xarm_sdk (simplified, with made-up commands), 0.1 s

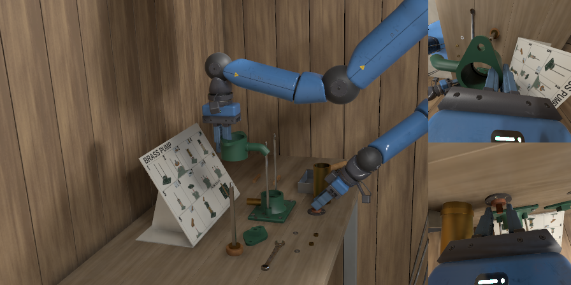R 450 -35 813, 71 0 -71, 0 100 0, 31. L 652 255 1076, 0 0 -100, 100 0 0, 11. Base. Camera 126 1576 1497, 37 -89 -27, -93 -37 -6
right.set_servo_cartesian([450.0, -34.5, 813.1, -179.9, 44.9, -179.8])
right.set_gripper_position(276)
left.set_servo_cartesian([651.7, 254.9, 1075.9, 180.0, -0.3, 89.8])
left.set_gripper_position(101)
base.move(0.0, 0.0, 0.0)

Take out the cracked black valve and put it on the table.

right.set_servo_cartesian([449.6, -34.8, 813.5, -180.0, 44.9, -179.9])
left.set_servo_cartesian([651.0, 254.7, 1078.8, 180.6, -0.3, 89.8])
left.set_gripper_position(0)
base.move(0.0, 0.1, 0.0)
